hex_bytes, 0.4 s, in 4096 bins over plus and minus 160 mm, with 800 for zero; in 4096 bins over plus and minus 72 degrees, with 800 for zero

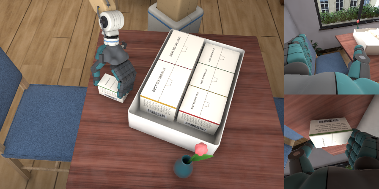R -120 875 634, -5 88 -48, 89 -17 -41, 114, tips 0 -72 181, 43 68 184, 14 68 184, -14 68 184, -43 68 184. L 825 667 942, -25 10 -96, -96 8 26, 156, tips 0 97 180, 43 -93 183, 14 -93 183, -14 -93 183, -43 -93 183. Camera 952, 1 83 56, 100 -1 0

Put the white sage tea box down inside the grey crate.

7CD8107A18137FF7B55EE8008008008008008008007F2803800800800800800800800800800800800800000800800800800800800800800800800800800800800800
